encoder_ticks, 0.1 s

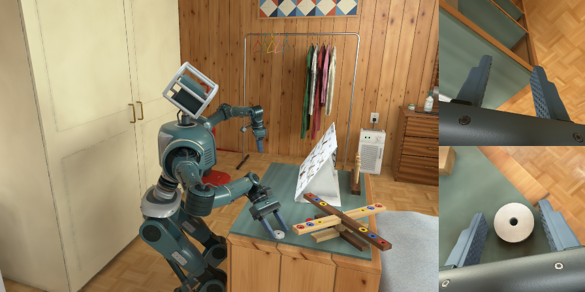R joints 86 77 -99 135 -144 97 108, 408 -394 869, 49 -54 -68, -74 -67 1, 58. L joints 106 66 -89 123 -84 98 -113, 387 272 959, 14 5 -99, -16 99 2, 44. Torso joints 293. Base. Camera 245 -1464 1544, -4 95 -31, 100 4 -1
3022,2921,926,3589,404,3151,3275,58,3258,2798,1039,3452,1097,3162,760,44,293,0,0,2048

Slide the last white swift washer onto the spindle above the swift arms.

3022,2921,926,3589,405,3151,3275,18,3258,2798,1039,3452,1097,3162,760,44,293,0,0,2048
